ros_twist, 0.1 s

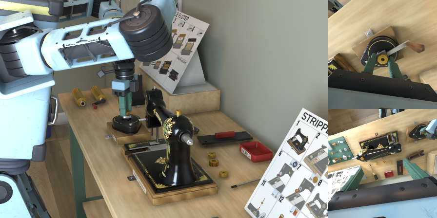R 382 -199 410, 0 0 -100, 0 100 0, 110. L 347 108 88, 0 0 -100, 62 78 0, 34. Base. Camera 0 -1461 696, 28 89 -35, 95 -30 0

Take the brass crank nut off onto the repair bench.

right_twist: {linear: {x: 0.000, y: 0.000, z: 0.000}, angular: {x: 0.00, y: 0.00, z: 0.00}}
right_gripper: {position: 0.110}
left_twist: {linear: {x: 0.000, y: 0.000, z: 0.000}, angular: {x: 0.00, y: 0.00, z: 0.00}}
left_gripper: {position: 0.000}
cmd_vel: {linear: {x: 0.000, y: 0.000}, angular: {z: 0.00}}
